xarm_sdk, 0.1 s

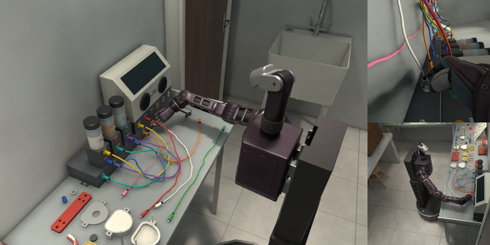R 650 -195 41, 62 21 -75, -12 98 18, 2, tips 15 29 104, 14 50 106, 6 38 53, -8 36 47, -18 35 43. Base. Camera -109 764 1012, 42 -67 -62, -85 -53 0
arm.set_servo_cartesian([650.4, -194.6, 40.9, 166.8, 39.3, 178.3])
arm.set_gripper_position(19)
arm.move_thumb(14.6, 29.3, 104.3)
arm.move_index(13.9, 49.8, 105.8)
arm.move_middle(5.5, 37.6, 52.7)
arm.move_ring(-8.3, 36.3, 47.0)
arm.move_little(-18.2, 35.0, 42.5)
base.move(0.0, 0.0, 0.0)

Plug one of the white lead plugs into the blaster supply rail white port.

arm.set_servo_cartesian([653.3, -195.3, 40.2, 166.8, 39.3, 178.3])
arm.set_gripper_position(0)
arm.move_thumb(17.6, 57.3, 91.3)
arm.move_index(18.9, 21.7, 91.8)
arm.move_ring(-8.4, 36.5, 47.0)
arm.move_little(-17.6, 34.2, 42.9)
base.move(0.0, 0.1, 0.0)
